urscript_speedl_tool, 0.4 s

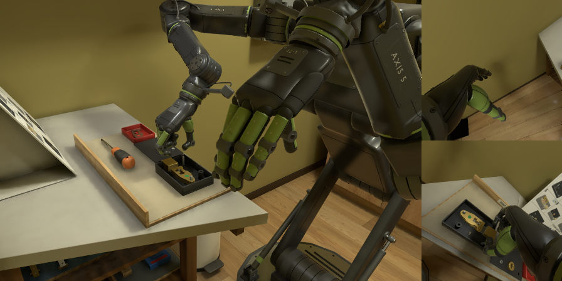R -78 415 758, 0 100 0, -75 0 -66, 20, tips 17 22 106, 17 71 108, 6 44 74, -10 40 66, -21 39 59. L 64 205 371, 0 100 0, 80 0 60, 96, tips 15 12 123, 21 -106 124, 4 -106 125, -13 -107 122, -28 -104 102. Base. Camera 470, 1 44 90, 100 -2 0

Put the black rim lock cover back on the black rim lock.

speedl(in_tool([-0.183, -0.064, 0.011, 0.00, 0.01, -0.28]), a=5) # right
rq_move(202) # right
set_thumb([0.000, 0.000, 0.000]) # right
set_index([0.000, 0.000, 0.000]) # right
set_middle([0.000, 0.000, 0.000]) # right
set_ring([0.000, 0.000, 0.000]) # right
set_little([0.000, 0.000, 0.000]) # right
speedl(in_tool([0.002, 0.001, -0.001, 0.00, 0.00, 0.00]), a=5) # left
rq_move(0) # left
set_thumb([0.000, 0.000, 0.000]) # left
set_index([0.000, 0.000, 0.000]) # left
set_middle([0.000, 0.000, 0.000]) # left
set_ring([0.000, 0.000, 0.000]) # left
set_little([0.000, 0.000, 0.000]) # left
set_base([0.000, 0.000, 0.000])
